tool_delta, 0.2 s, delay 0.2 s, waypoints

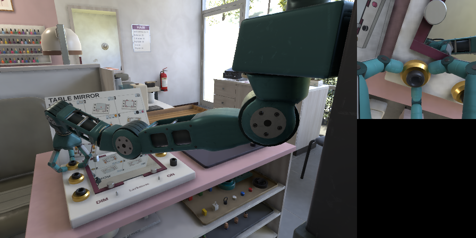R -404 398 671, 0 100 0, 45 0 -89, 43, tips 0 -32 137, 25 15 136, -25 14 136. Base. Camera 427, -1 30 95, 100 2 0

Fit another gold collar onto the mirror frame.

R500500474500500500506t500497505i503502501m497501500 B500500500
